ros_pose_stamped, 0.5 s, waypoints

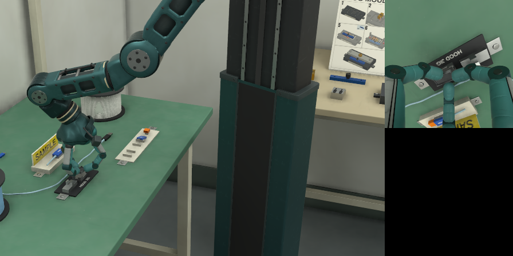R 263 -311 825, 4 3 -100, 78 -62 1, 18, tips 0 -19 136, 12 7 135, -15 9 137. Base. Camera 1117 745 1618, -70 -56 -45, -63 77 2
pose: {position: {x: 0.2632, y: -0.3106, z: 0.8248}, orientation: {x: -0.901, y: -0.434, z: -0.023, w: 0.008}}
gripper: {position: 0.0176}
thumb: {thumb_x: 0.0000, thumb_y: -0.0192, thumb_z: 0.1365}
index: {index_x: 0.0123, index_y: 0.0071, index_z: 0.1349}
middle: {middle_x: -0.0155, middle_y: 0.0089, middle_z: 0.1369}
base: {forward: 0.0000, left: 0.0000, turn_left: 0.000}

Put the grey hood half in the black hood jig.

pose: {position: {x: 0.2654, y: -0.3118, z: 0.8167}, orientation: {x: -0.902, y: -0.431, z: 0.006, w: 0.002}}
gripper: {position: 0.0031}
thumb: {thumb_x: 0.0000, thumb_y: -0.0172, thumb_z: 0.1355}
index: {index_x: 0.0123, index_y: 0.0071, index_z: 0.1342}
middle: {middle_x: -0.0125, middle_y: 0.0059, middle_z: 0.1350}
base: {forward: 0.0002, left: 0.0000, turn_left: 0.000}
